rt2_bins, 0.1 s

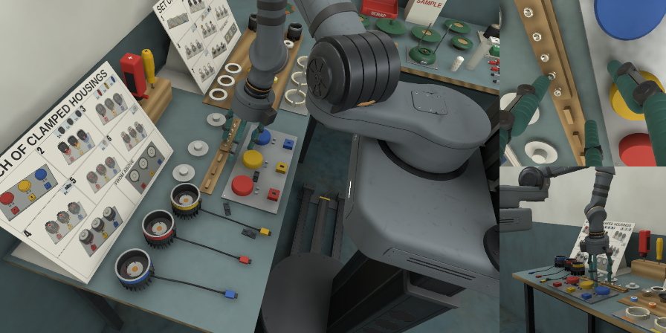R 418 -156 831, 16 9 -98, -85 -49 -19, 75. Base. Camera 272 449 1521, 10 -62 -78, -96 -28 10

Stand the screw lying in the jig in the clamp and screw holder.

0 124 129 128 128 128 128 105 128 128 128
